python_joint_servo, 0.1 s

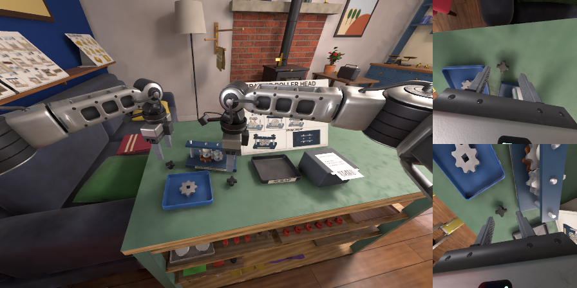R joints 97 21 -95 88 -84 88 -15, 465 -52 95, 0 0 -100, 99 -15 0, 47. L joints 89 31 -86 75 -92 94 124, 538 179 86, 0 0 -100, 99 -15 0, 62. Torso joints 345. Base. Head -1 36. Camera 127 -2 413, 81 -1 -59, -2 -100 0
right.servo_j([1.690, 0.361, -1.652, 1.536, -1.459, 1.537, -0.254])
right.gripper.move(0.047)
left.servo_j([1.557, 0.550, -1.493, 1.305, -1.602, 1.635, 2.173])
left.gripper.move(0.062)
torso.move(0.345)
base.move(0.000, 0.000, 0.000)
head.move(-0.018, 0.635)

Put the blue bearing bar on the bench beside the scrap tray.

right.servo_j([1.722, 0.254, -1.625, 1.332, -1.426, 1.594, -0.348])
left.servo_j([1.615, 0.546, -1.470, 1.265, -1.572, 1.701, 2.140])
head.move(-0.015, 0.634)
